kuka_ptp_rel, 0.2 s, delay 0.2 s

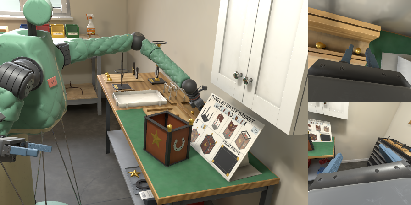R joints -19 19 78 143 86 -68 136, 346 -627 341, 100 3 -7, 6 -90 42, 110. L joints 97 47 -115 95 -121 61 83, 918 350 87, 49 20 -85, 37 -93 0, 37. Torso joints 667. Camera 726 -1423 846, -6 93 -37, 100 8 5

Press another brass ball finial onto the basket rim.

L: PTP_REL {A1 -0.07, A2 0.01, A3 -0.01, A4 0.03, A5 -0.09, A6 -0.03, A7 0.07}
